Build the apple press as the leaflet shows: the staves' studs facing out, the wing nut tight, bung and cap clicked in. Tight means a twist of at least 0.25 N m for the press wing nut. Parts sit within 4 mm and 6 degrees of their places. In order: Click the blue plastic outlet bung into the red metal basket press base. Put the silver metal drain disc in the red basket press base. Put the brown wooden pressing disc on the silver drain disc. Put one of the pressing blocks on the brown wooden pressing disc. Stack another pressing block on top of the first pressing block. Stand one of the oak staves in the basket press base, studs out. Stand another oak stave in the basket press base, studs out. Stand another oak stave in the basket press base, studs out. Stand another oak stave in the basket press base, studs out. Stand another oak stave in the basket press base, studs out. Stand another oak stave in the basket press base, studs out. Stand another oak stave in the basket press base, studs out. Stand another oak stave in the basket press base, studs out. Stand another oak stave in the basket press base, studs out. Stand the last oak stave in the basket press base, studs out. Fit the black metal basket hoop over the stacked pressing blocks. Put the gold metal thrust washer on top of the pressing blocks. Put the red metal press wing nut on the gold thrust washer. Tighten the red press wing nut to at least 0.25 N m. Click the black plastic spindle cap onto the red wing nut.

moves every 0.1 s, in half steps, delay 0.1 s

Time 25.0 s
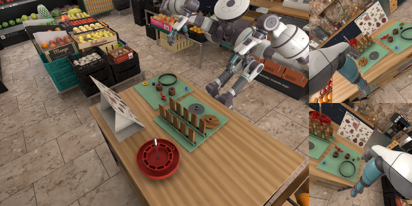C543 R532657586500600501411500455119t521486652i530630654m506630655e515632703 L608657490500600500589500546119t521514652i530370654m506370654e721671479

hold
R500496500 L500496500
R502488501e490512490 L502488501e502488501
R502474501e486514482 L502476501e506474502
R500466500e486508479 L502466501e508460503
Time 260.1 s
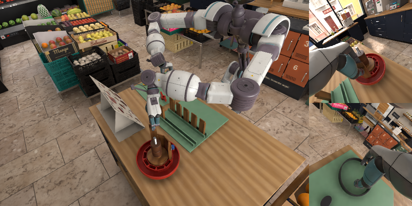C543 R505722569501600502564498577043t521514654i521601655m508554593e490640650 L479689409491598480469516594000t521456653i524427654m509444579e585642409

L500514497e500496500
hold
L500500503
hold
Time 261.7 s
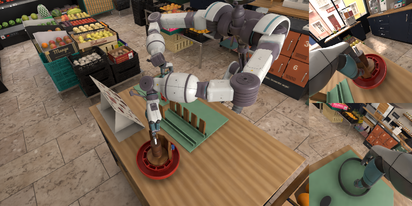C543 R505722569501600502564498577043t521514654i521601655m508554593e490640650 L479694406490597479467517593000t521456653i524427654m509444579e584635409

L500510500e499486502
L500508497e496486502
L501508496498500499500e496488502
L502508491
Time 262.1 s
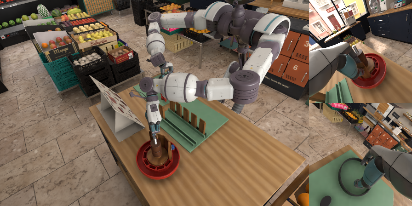C543 R505722569501600502564498577043t521514654i521601655m508554593e490640650 L479696405490597479467517593000t521456653i524427654m509444579e583631409

L502506491
L503510492498500499500
L501510496
L500510497
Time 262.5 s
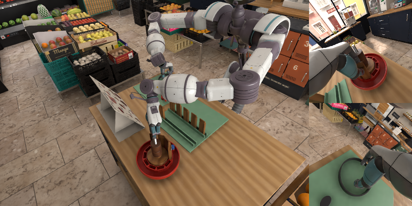C543 R505722569501600502564498577043t521514654i521601655m508554593e490640650 L480697404491597478468518593000t521456653i524427655m509444579e584631409

L501510496
L501512496
L501508496497500500500
Lt503486496
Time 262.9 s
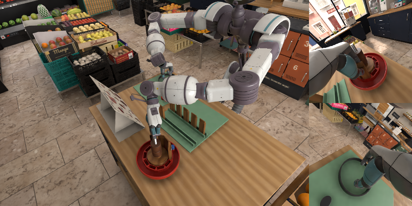C543 R505722569501600502564498577043t521514654i521601655m508554593e490640650 L480699403491597478468518593000t521455653i524427655m509444579e584632409

L501502498
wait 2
Lt501492498i501508498
L498498499t500499500i500501500
Lt500501500i500499500
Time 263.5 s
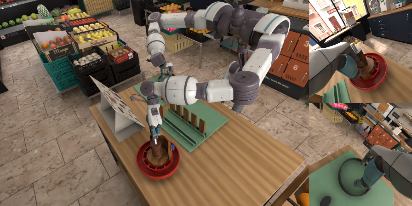C543 R505722569501600502564498577043t521514654i521601655m508554593e490640650 L480700403491597477468519593000t521455653i524426655m509444579e584633409

L500494500500500500500
L500480500t500501500
L502462501t501501500i500500499
L499440507t500504500i499496500e500456500
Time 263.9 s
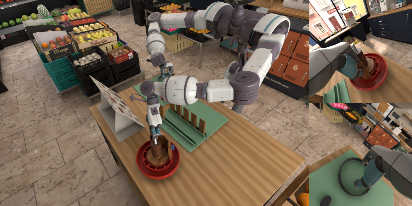C543 R505722569501600502564498577043t521514654i521601655m508554593e490640650 L480698403491597478468519593003t521457653i524424655m509444579e584632409

L501428518500506500500t501508500i499493500m500502504e503428500
L506436553503524502500m500503506e523432487
L516460586506546505500t500504500i500498500m500500507e546458470
L525478607509562507500m500500505e562476460
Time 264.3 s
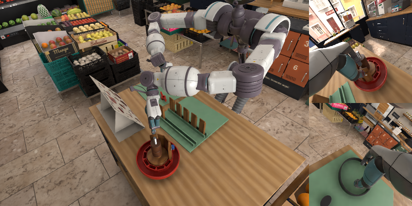C543 R505722569501600502564498577043t521514654i521601655m508554593e490640650 L480685408489597479474518595011t522464653i523419655m509446582e586621408

L530486613513572510500m500500503e573488456
L532498617515576510500m500500503e576512455
L535510617517576508500m500500503
L534522616516576505500
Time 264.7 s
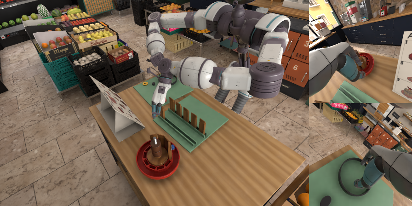C543 R505722569501600502564498577043t521514654i521601655m508554593e490640650 L485682432476597494521511597012t521465653i523419655m509447587e599618400

L529526612518572504500m500500503
L525534601514558501500m500500503e536526483
L518536583512540501500e516522492
L509534550507522501500m500499502
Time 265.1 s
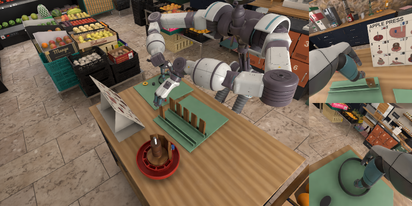C543 R506722569501600502564498577043t521514654i521601655m508554593e490640650 L491687456476596514564504577012t521465653i523419655m509446591e609624395

L502534517
L499520502
hold
hold
